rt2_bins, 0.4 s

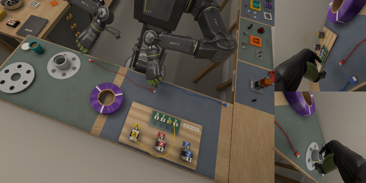R 425 -316 116, 5 -61 -79, 100 1 6, 20, tips 15 23 124, 15 72 125, 7 43 74, -10 41 66, -21 39 59. L 476 134 115, 7 61 -79, -100 6 -5, 19, tips 15 -23 124, 15 -71 125, 7 -43 74, -10 -40 66, -21 -39 60. Base. Camera 785 85 717, -35 -5 -94, -33 94 7

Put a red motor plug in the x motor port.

0 130 138 72 109 130 112 203 128 128 128 128 128 128 128 128 128 128 128 128 128 128 128 132 123 73 146 127 113 203 128 128 128 128 128 128 128 128 128 128 128 128 128 128 128 128 128 128
